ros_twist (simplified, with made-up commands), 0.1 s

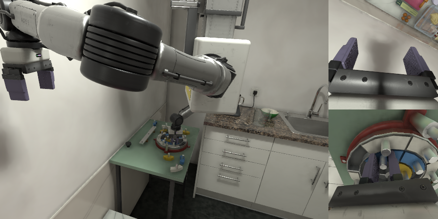R 106 -350 879, 0 0 -100, 99 11 0, 22. L 525 358 1427, 0 0 -100, 0 100 0, 94. Base. Camera 183 814 1572, 1 -93 -36, -100 -3 6

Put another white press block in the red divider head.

right_twist: {linear: {x: 0.000, y: 0.024, z: 0.104}, angular: {x: -0.01, y: -0.01, z: 0.09}}
right_gripper: {position: 0.022}
left_twist: {linear: {x: 0.000, y: 0.000, z: 0.000}, angular: {x: 0.00, y: 0.00, z: 0.00}}
left_gripper: {position: 0.094}
cmd_vel: {linear: {x: 0.000, y: 0.000}, angular: {z: 0.00}}
